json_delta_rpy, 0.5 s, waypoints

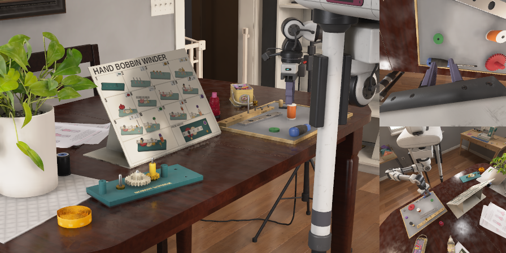R 566 -6 113, 0 0 -100, 78 -63 0, 29. Base. Camera -1139 999 583, 90 -35 -27, -37 -93 -1

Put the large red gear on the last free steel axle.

{"arm": {"position": {"x": 92.0, "y": -185.2, "z": -15.1}, "rotation": {"roll": 0.1, "pitch": -0.3, "yaw": -21.1}}, "base": {"forward": -0.2, "left": 0.0, "turn_left": 0.0}}
